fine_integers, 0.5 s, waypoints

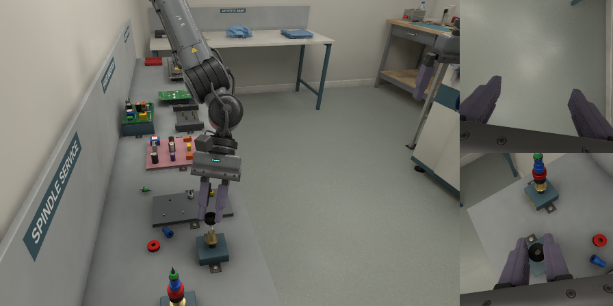R 459 -563 1017, 51 -36 -78, -55 -83 2, 23. L 494 -31 1205, 0 -2 -100, -57 -82 2, 94. Base. Camera 872 -699 1436, -78 33 -53, 39 92 1
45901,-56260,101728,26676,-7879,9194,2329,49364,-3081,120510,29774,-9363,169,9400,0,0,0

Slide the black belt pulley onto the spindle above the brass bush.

45886,-56271,100076,26672,-7872,9196,142,49361,-3082,120511,29772,-9364,169,9400,-3,-5,0
